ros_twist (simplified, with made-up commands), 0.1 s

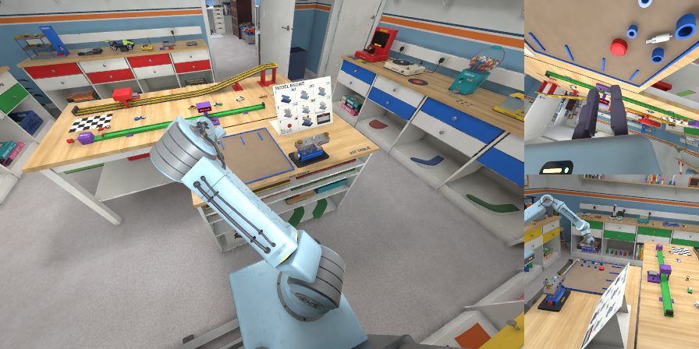R 712 136 159, 53 -18 -83, -32 86 -39, 18. Base. Camera 13 157 695, 62 -24 -75, -35 -93 0

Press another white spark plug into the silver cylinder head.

twist: {linear: {x: 0.023, y: 0.088, z: -0.102}, angular: {x: 0.61, y: -0.03, z: -1.53}}
gripper: {position: 0.018}
cmd_vel: {linear: {x: 0.000, y: 0.000}, angular: {z: 0.00}}
